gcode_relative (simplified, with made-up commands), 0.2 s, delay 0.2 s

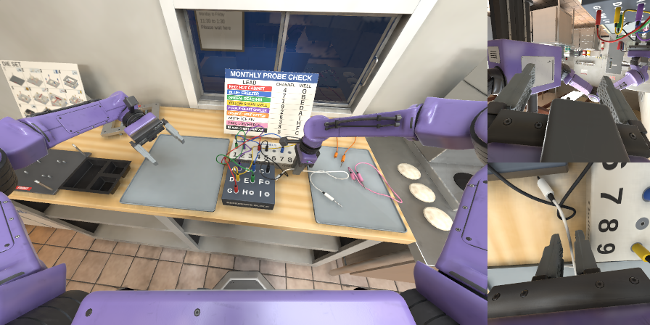R 523 -213 53, 0 9 -100, 100 -2 0, 21. L 477 235 217, -56 -74 -36, 76 -64 13, 94. Base. Head 0 52. Camera 126 -1 595, 62 0 -78, 0 -100 0

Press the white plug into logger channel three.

T1 G91 G1 X0.0 Y0.0 Z0.0 A0.0 B0.0 C0.0 S0.0
